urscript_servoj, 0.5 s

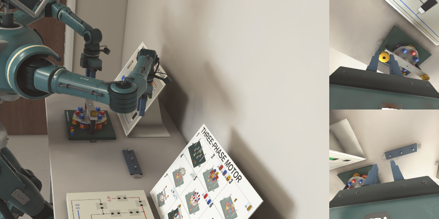R joints 91 60 -83 108 93 -97 71, 434 -282 177, 0 0 -100, -39 -92 0, 36. L joints 107 30 -107 110 101 -78 78, 405 83 149, 1 0 -100, 1 -100 0, 27. Torso joints 347. Base. Camera -470 -1583 896, 56 72 -41, 82 -56 13
servoj([1.5846, 1.0519, -1.4493, 1.8854, 1.6196, -1.7006, 1.2383]) # right
rq_move(172) # right
servoj([1.8672, 0.5149, -1.8618, 1.9209, 1.7602, -1.3555, 1.3570]) # left
rq_move(192) # left
set_torso([0.347])
set_base([0.000, 0.000, 0.0000])

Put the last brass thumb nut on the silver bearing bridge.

servoj([1.5836, 1.0528, -1.4494, 1.8864, 1.6189, -1.6993, 1.2383]) # right
servoj([1.8429, 0.4762, -1.8590, 1.9437, 1.7398, -1.3307, 1.4209]) # left
rq_move(254) # left
set_base([0.000, 0.000, -0.0001])
